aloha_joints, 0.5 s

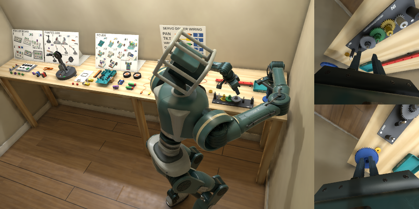R joints 95 9 -95 57 -83 89 -129, 574 -49 111, -1 -1 -100, 6 100 -1, 14. L joints 76 41 -76 117 62 -87 60, 475 117 99, 40 -9 -91, 23 97 0, 32. Torso joints 324. Base. Camera -378 -743 1067, 26 71 -66, 88 -45 -14
[1.330, 0.707, -1.325, 2.034, 1.079, -1.524, 1.043, 0.29, 1.655, 0.153, -1.665, 0.989, -1.454, 1.559, -2.246, 0.12, 0.324, 0.000, 0.000, 0.000]

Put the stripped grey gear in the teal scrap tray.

[1.272, 0.709, -1.383, 2.020, 0.996, -1.456, 1.062, 0.27, 1.655, 0.153, -1.665, 0.990, -1.454, 1.559, -2.246, 0.07, 0.324, 0.000, 0.000, 0.000]
